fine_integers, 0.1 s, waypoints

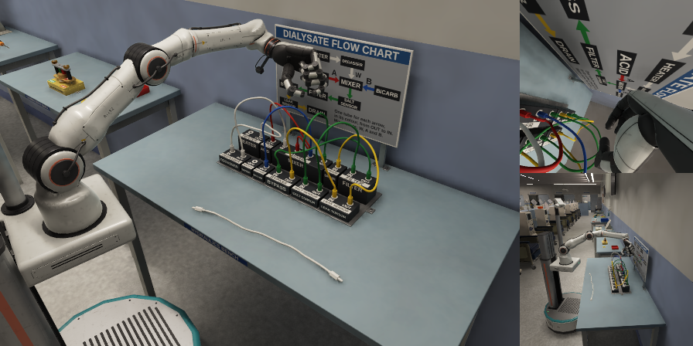R 798 -126 278, -40 -80 -44, 90 -43 -2, 9, tips 25 45 155, 25 88 157, 9 62 106, -14 57 94, -30 55 84. Base. Camera -1 -1036 836, 45 68 -57, 82 -58 -5
79802,-12578,27785,19273,12302,-12176,856,2483,4529,15462,2494,8847,15674,919,6183,10565,-1402,5701,9413,-3030,5541,8442,0,0,0

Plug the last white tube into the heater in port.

80727,-15834,21076,19287,12269,-12257,871,2431,4531,15470,2493,8807,15667,914,6199,10594,-1408,5700,9320,-2997,5538,8451,1,-9,-6
